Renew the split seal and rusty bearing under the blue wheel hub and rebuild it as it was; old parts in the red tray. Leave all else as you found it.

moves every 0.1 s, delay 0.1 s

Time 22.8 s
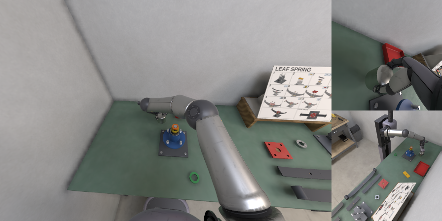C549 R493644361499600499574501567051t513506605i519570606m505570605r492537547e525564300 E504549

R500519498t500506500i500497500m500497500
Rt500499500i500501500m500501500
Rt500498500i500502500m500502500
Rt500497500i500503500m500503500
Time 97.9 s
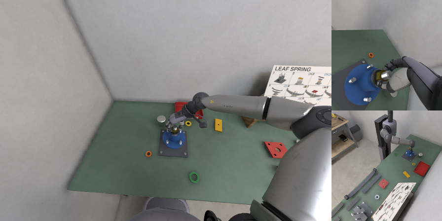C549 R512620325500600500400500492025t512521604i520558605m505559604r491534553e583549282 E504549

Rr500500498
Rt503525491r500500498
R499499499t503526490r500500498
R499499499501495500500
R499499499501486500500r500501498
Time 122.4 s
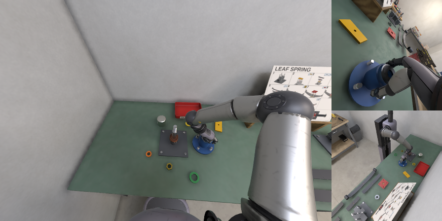C549 R556644323502600500595498469077t513495604i520587605m505583606r491534551e566547292 E504549

Ri500495501
Rr500500502
Ri500498500
hold
Rr500500501
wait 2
R499488499
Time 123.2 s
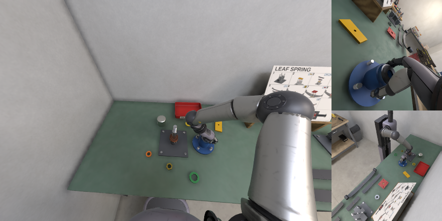C549 R556644323502600500595498469073t513497604i520581606m505582606r491534556e566547292 E504549

R499475499
R499462499
R498454499501500500500t500504501i500497500m500497500
R494445499506500498500i500496500m500496500
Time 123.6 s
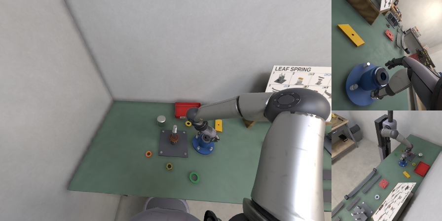C549 R556634323502600501595498469072t513497604i520581606m505582606r491534556e568541288 E504549

R485439498512500496500t500504500
R468438498518500494500t500506500i500499500m500499499
R450443498521500494500t500518500i500494501m500493500r500500498
R434456499521500493500t500505500i500498500m500497499r501500500
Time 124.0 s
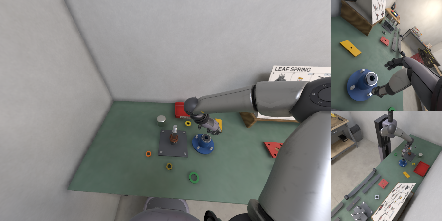C549 R548614323507598518595499469059t513505605i520577606m505578605r491534555e565529280 E504549

R424468501521499494500t500496500i500501500m501500500
R419479501519499494500i500503499m500503500r500500501
R421485501518500495500
R436497500516500496500
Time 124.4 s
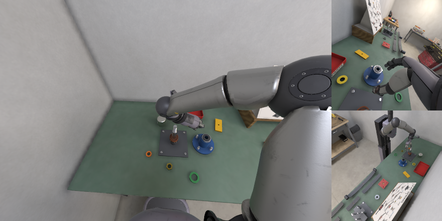C549 R523605324514591540595499469062t513503605i520577605m505578605r492534556e545524281 E504549

R456506499513500497500
R477509499
hold
R498502500
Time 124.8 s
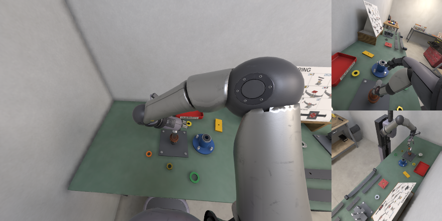C549 R512606324516585550595500469063t513502605i520577605m505578605r491534556e533526283 E504549

R500500500501500500500
hold
hold
hold
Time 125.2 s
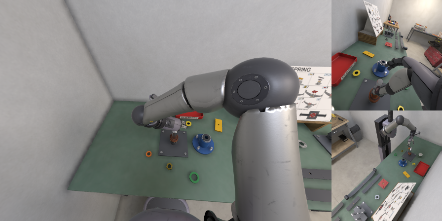C549 R512607324516585551595500469063t513502605i520577605m505578605r491534556e533526283 E504549

Rt500499500i500501500m500499500
Rt500497500i498504501m499489498
Rt500493500i496508500m499470485
Rt500490499i494509499m500464469
Rt500491498i495507498m501471461
hold
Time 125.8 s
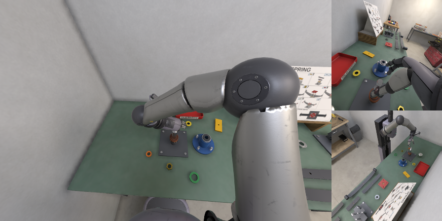C549 R512607324516585551595500469060t513495605i516585605m504550592r491534556e533526283 E504549

hold
Rm500499495
hold
hold
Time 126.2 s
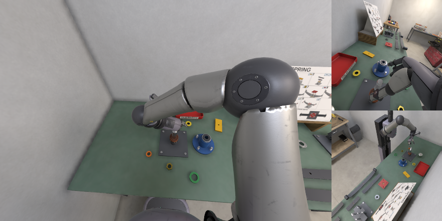C549 R512607324516585551595500469060t513490603i513589604m505536562r491534556e533526283 E504549

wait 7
R499508499t500509501i499496501
R499518499t500510501i499489501
R499532500499499500500t500509501
R499543500t500505501i500496500
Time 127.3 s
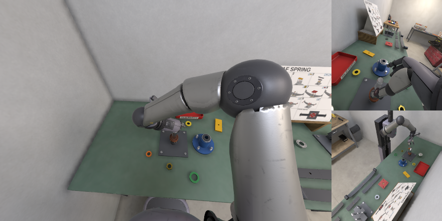C549 R512611324516585551595500469046t513499604i512579606m505536562r491534556e531528285 E504549

R499550500t500504501
R500553499t500501500i500499500
R500553499i500498500e489537521
R500552499e493541521
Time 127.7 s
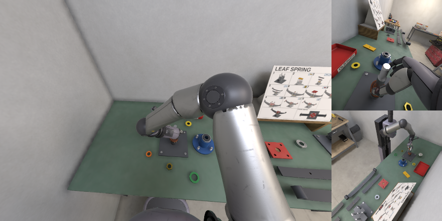C549 R512627324516585550595500470044t513501605i512579605m505536562r491534556e528535289 E504549

R499546499e499540520
R500537499e502536516
R500523499e503523510
Re503512505
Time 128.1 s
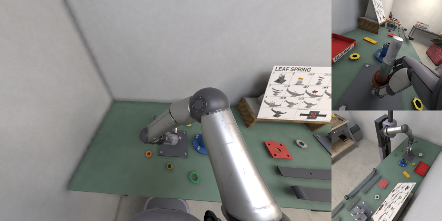C549 R512642324516585550595500470044t513501604i512578605m505536562r491534556e526550296 E504549

hold
hold
R499499499
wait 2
Rt500509500i500492500
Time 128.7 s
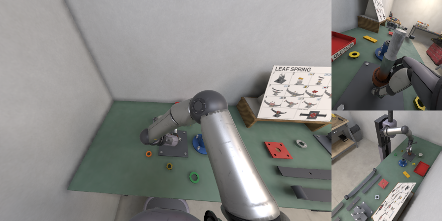C549 R512643324516585550595500470044t513501604i512578605m505536562r491534556e527551297 E504549

R500499499501501500500t500512500i500488500
Rt500512500i500489500
Rt500510500i500489500
Rt500498500i500499500
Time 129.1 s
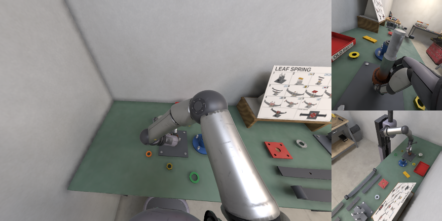C549 R512643324516585551595500469029t513510605i512568606m505536562r491534556e527551297 E504549

Rt500503500i501494499m500500499r500500499
Rt501509499i502489498m500500497r500500497
Rt501514499i502487498
R499499500m500500497
Rt501516498i501485498m500500497r500500498
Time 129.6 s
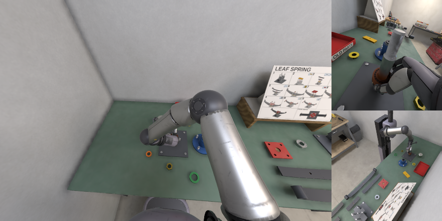C549 R512643324516585551595500469028t513510605i513566605m505536560r491534553e527551297 E504549

R499494499500498500500r500500498
R500485499500495500500m500500497r500500498
R500473499500491500500
R500463499500488499500m500500497r500500498
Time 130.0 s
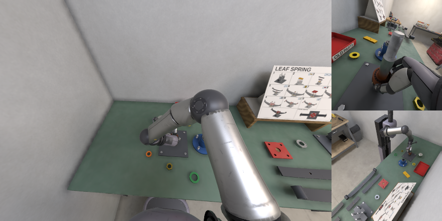C549 R512640324514585551596500472028t512511605i512566605m505536556r491534551e528547296 E504549

R500457499500486499500
R501454499500486499500
R501452499500485500500m500501499r500501498
R500452499500485500500
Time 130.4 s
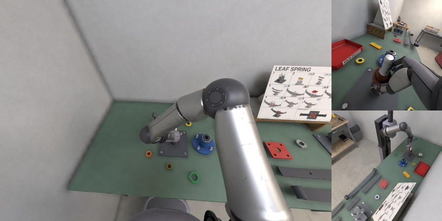C549 R512627324507585553599500487028t512511605i512566605m505536554r491534549e534536291 E504549

R500453499500485500500
R500454499500485500500
R501454499500485500500t502514498m500501499r500501499
R501453499500485500500
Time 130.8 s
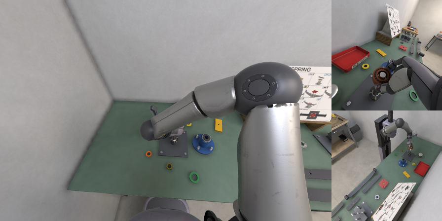C549 R512611324497585553600500505028t512511605i512566605m505537553r491535548e543525283 E504549

R504463510500483500500
R510480529500480500500
R515500550500476500500
R520515565501474500500
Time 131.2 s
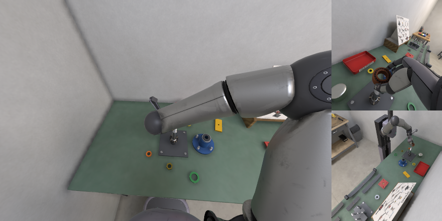C549 R512600328488585551597500523029t513511605i512566605m505538552r491536547e551521278 E504549

R523524573501473500500
R524529575501472500500
R524530576500472499500
R524531576501472499500
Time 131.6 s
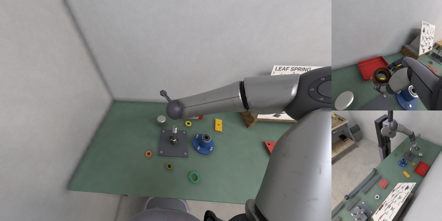C549 R519608353471585544584501554029t513511605i512566605m505538552r491536547e563532284 E504549

R523535574501471500500
R522542570501470500500
R520551560501469500500
R516562547500469500500
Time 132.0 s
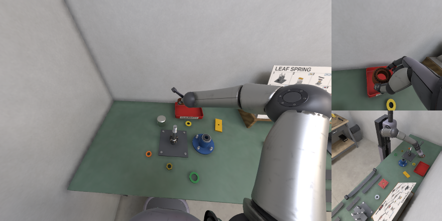C549 R526620377458585532561501579029t513511605i512566605m505538552r491536547e565546292 E504549

R511563532501472500500
R504552519502478500500
R500535510502485500500
R498518504
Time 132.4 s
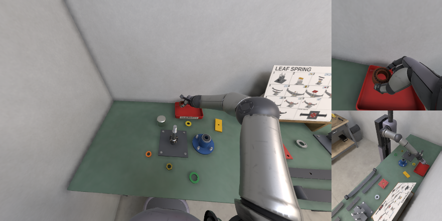C549 R530638387451585519537501593029t513511605i512566605m505538552r491536547e559558298 E504549

hold
hold
hold
hold
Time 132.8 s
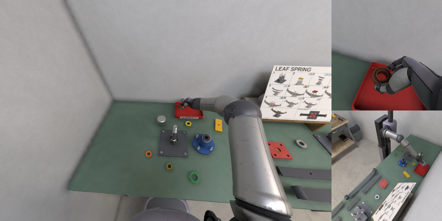C549 R530643388450585516531500595029t513511605i512566605m505538552r491536547e554562300 E504549

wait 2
Rt500515498
R499499499
R500506499
R500515499
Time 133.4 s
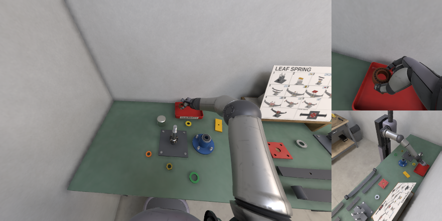C549 R530644388450585516531500595029t512511605i512566605m505538552r491536547e554562300 E504549

R500525499
R500531499
R500528499
R499522499t501512498i501487498
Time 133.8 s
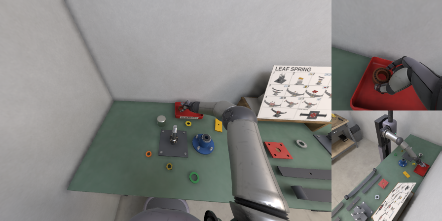C549 R530653388450585516531500595029t512511605i512566605m505538552r491536547e556571300 E504549

Rt500504500i500495500
R499505499t500499500i500501500
Rt500498500i500502500
Rt500497500i500503500
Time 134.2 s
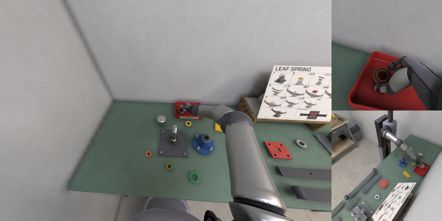C549 R530656388450585516531500595032t512509605i512568606m505538552r491536547e557575300 E504549

Rt500496500i500504500
Rt500492500i500509500m500499504r500499503
Rm500498506r500499504
Rm500498506r500499504
Rt501499500m500499506r500499505
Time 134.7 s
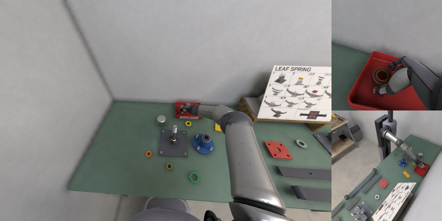C549 R530656388450585516531500595042t512502605i512576606m505537557r491535550e557575300 E504549

Rm500500504r500499504
Rr500499504
hold
Rm500500501
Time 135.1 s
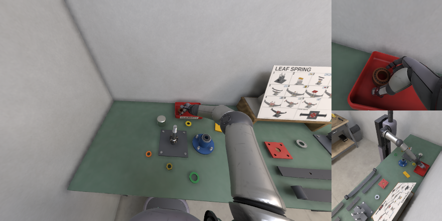C549 R530656388450585516531500595043t513501605i512577606m505536562r492534555e557575300 E504549

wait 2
R499486499
R499473498500501500500
R499460497500508500500
R499453496500515500500
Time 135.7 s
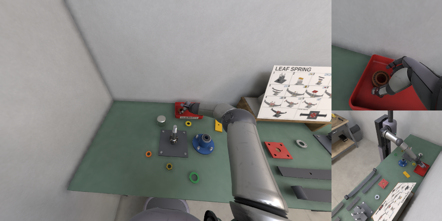C549 R530650388450585517533500594043t513501605i512577606m505536562r492534555e559569300 E504549

R497445492500523500500e528470487
R494435484500531500500
R488431471500538500500
R483435455501542500500
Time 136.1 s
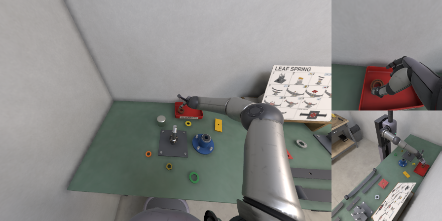C549 R529631384458585532561501579043t513501605i512577606m505536562r492534555e566557295 E504549

R480445441501543499500
R478458431500541499500
R476467425499540499500
R475474422499538499500
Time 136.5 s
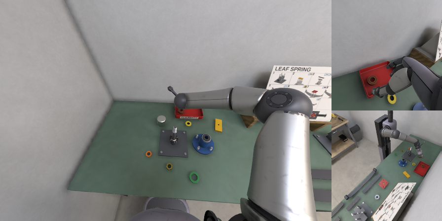C549 R523614364477584549591500542043t513501605i512577606m505536562r492534555e562542291 E504549

R475476421499538499500
R475477421499538499500
R476480424499538499500
R477489430499538500500e458487497
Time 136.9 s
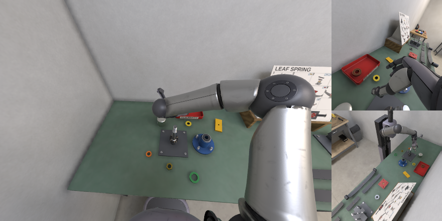C549 R516606339500584554600501500043t513501605i512577606m505536562r492534555e551535290 E504549

R480502443499534500500e459493499
R487522464499523500500
R493538482
R498549494
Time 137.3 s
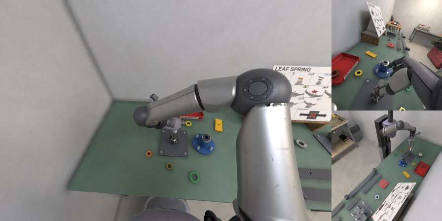C549 R512610325516584552596501470043t513501605i512577606m505536562r492534555e540535291 E504549

R500552499
R500552499499500500500
R499551499
R499551499
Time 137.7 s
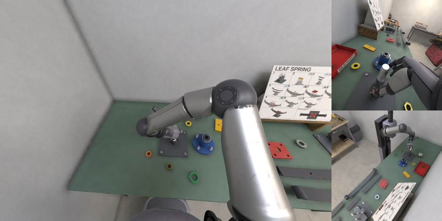C549 R512628324516585551595500470043t513501605i512577606m505536562r492534555e535544296 E504549

R499549499e490536513
R500544499e493534511
R500534499e495528508
R500520499
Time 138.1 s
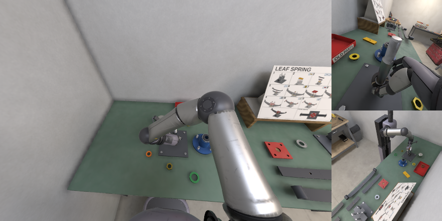C549 R512643324516585551595500470043t513501605i512577606m505536562r492534555e532555299 E504549

R500509499
hold
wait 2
R499500500t500506500i501495500
R499500501t500511500i501489500
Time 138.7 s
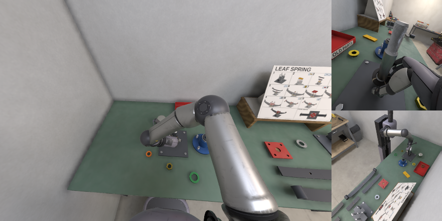C549 R512646324516585551595500470043t513501605i512577606m505536562r492534555e531557300 E504549

Rt499511500
Rt500509500i500489500
Rt500508500i500495500
Rt500499500i500497500
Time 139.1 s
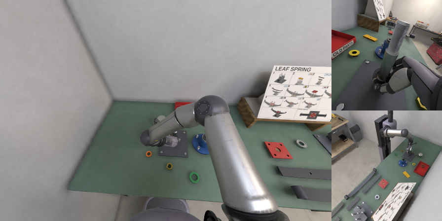C549 R512646324516585551595500470027t513511605i513567606m505536562r492534555e531557300 E504549

Rt501505499i501492499m500500498r500500498
Rt501510499i501487498m500500497
Rt501512498i501487497r500500497
Rt500515498i501484497m500500497
Rt501515498m500500497r500500498
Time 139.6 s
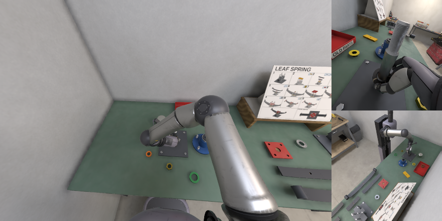C549 R512646324516585551595500470026t513512605i512565605m505536559r492534552e531557300 E504549

Rr500500498
R499500499m500500497r500500498
Rr500500498
hold
R499500500m500500498r500501498
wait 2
R499489500500498500500i502484497m500501499r500501499
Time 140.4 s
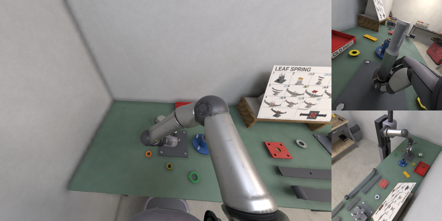C549 R511646325516585551595500470026t513512605i512565605m505536554r492535548e531558300 E504549

R499478500500496500500
R500465499500493500500
R500457499500492500500
R501452499500491500500
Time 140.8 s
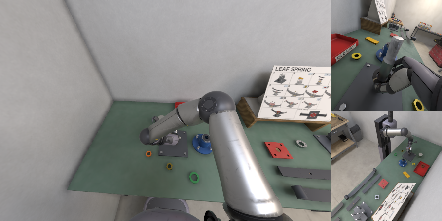C549 R511637324512585551597500476027t513512605i513565605m505537553r491535548e534550298 E504549

R501450499500490500500
R501450499500490500500
R500451499500490500500
R500451499500490500500
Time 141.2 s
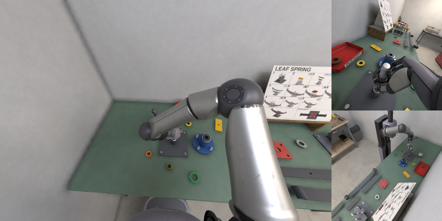C549 R511620324506585552599501487027t513512605i513565605m505537553r491535548e541538293 E504549

R501451500500490499500
R501451500500490499500t500515497r500501499
R502454503500490500500
R511470518500488500500
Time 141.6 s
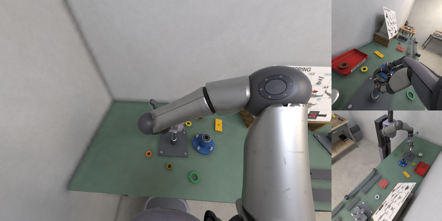C549 R512604325500585553600500499027t512512604i513565605m505537553r491536547e548529286 E504549

R523489538501485500500
R534508556501483500500
R541520567500482500500
R544527571500482500500
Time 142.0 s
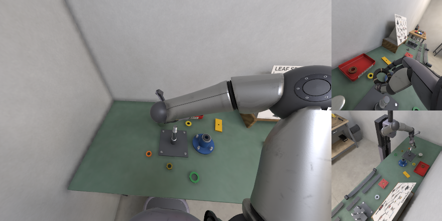C549 R520603340490585552599501517027t512512604i513565605m505537553r491536547e559531285 E504549

R544529572500482500500
R544530572501481500500
R544531571501481500500
R543537569501480499500
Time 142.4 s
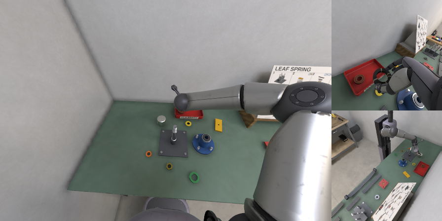C549 R534613364479585548593501537026t512512604i513565605m505537553r491536547e568540288 E504549

R540544565501480499500
R534557554501479500500
R526566542501480500500
R516563526501483500500
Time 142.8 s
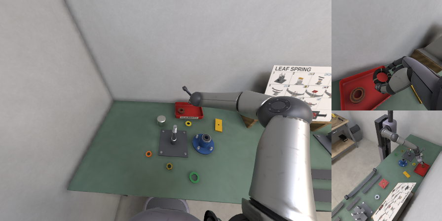C549 R546630384469585543582501558026t512512604i513565605m505537553r491536547e570555293 E504549

R508551513501487500500
R502531504
Rt502514498
hold
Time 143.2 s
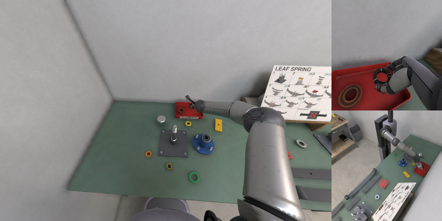C549 R548644387464585539574500567027t512512604i513565605m505537553r491536547e569565296 E504549

hold
hold
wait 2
R499507499
R499516500
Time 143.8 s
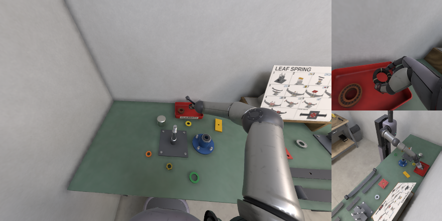C549 R548644387464585539574500567027t512512604i513565605m505537553r491536547e569566296 E504549

R498526500
R498530500e496525503
R499527499
R499520499t501511499i501488499
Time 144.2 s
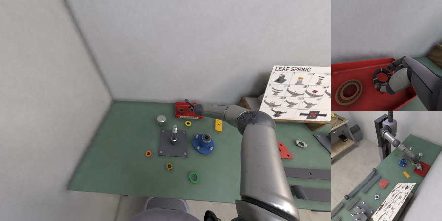C549 R548653388464585539574500567027t512512604i513565605m505537553r491536547e567573297 E504549

R499511498t500504500i500496500
Rt500499500i500501500
R499500499t500498500i500502500
Rt500497500i500503500
